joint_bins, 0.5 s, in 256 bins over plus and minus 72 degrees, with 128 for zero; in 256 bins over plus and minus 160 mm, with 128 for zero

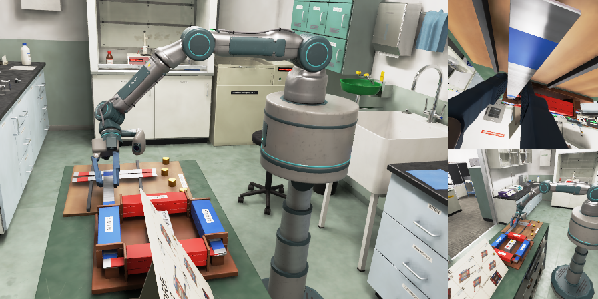R joints -20 82 54 -124 -63 51, 616 405 946, -29 68 -67, -92 -39 1, 29. Torso joints 415. Base. Camera 172 1477 1492, 9 -93 -35, -99 -12 6

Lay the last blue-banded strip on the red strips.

127 128 128 128 129 128 0 128 128 128 128
